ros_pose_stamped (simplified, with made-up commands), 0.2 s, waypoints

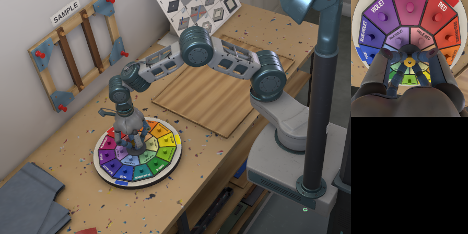R 570 258 64, 0 0 -100, -45 -89 0, 23, tips 0 -21 157, 22 0 156, 0 22 156, -21 0 157. Base. Camera -376 1017 1388, 48 -50 -72, -80 -58 -13
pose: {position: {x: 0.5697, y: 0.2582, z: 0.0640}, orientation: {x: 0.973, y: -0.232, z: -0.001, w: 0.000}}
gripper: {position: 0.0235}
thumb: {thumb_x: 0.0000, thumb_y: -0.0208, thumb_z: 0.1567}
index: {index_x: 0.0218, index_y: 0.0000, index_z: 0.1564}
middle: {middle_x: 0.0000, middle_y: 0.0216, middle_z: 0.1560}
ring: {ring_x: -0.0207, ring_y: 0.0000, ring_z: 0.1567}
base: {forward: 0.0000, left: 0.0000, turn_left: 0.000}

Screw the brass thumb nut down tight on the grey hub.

pose: {position: {x: 0.5705, y: 0.2577, z: 0.0641}, orientation: {x: 0.990, y: -0.140, z: -0.001, w: 0.001}}
gripper: {position: 0.0259}
thumb: {thumb_x: 0.0000, thumb_y: -0.0229, thumb_z: 0.1567}
index: {index_x: 0.0238, index_y: 0.0000, index_z: 0.1564}
middle: {middle_x: 0.0000, middle_y: 0.0237, middle_z: 0.1560}
ring: {ring_x: -0.0228, ring_y: 0.0000, ring_z: 0.1567}
base: {forward: 0.0005, left: 0.0000, turn_left: 0.001}
